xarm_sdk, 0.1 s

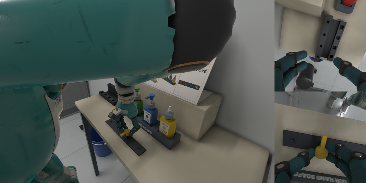R 363 -122 49, 0 0 -100, -44 90 0, 17, tips 0 -17 146, 12 17 147, -12 17 146. L 464 289 220, 0 -1 -100, -91 -42 0, 50, tips 0 34 145, 12 -33 146, -12 -33 147. Base. Camera 205 -490 427, 43 78 -44, 87 -48 0
right.set_servo_cartesian([363.0, -122.1, 49.0, -179.9, -0.2, -154.2])
right.set_gripper_position(116)
right.move_thumb(0.0, -17.3, 145.6)
right.move_index(11.5, 16.7, 146.8)
right.move_middle(-11.5, 17.2, 146.5)
left.set_servo_cartesian([464.0, 288.5, 220.3, 180.0, -0.3, -65.3])
left.set_gripper_position(335)
left.move_thumb(0.0, 34.0, 145.1)
left.move_index(11.5, -32.7, 146.4)
left.move_middle(-11.5, -32.8, 146.7)
base.move(0.0, 0.0, 0.0)

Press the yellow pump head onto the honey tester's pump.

right.set_servo_cartesian([367.4, -124.4, 96.2, -179.9, -0.2, -154.2])
right.set_gripper_position(10)
right.move_thumb(0.0, -6.8, 141.5)
right.move_index(11.5, 10.0, 144.0)
right.move_middle(-11.5, 10.4, 143.7)
left.set_servo_cartesian([463.7, 288.6, 220.5, 180.0, -0.3, -65.3])
left.set_gripper_position(341)
left.move_thumb(0.0, 34.9, 145.1)
left.move_index(11.5, -32.8, 146.3)
left.move_middle(-11.5, -33.6, 146.6)
base.move(0.1, 0.0, 0.0)
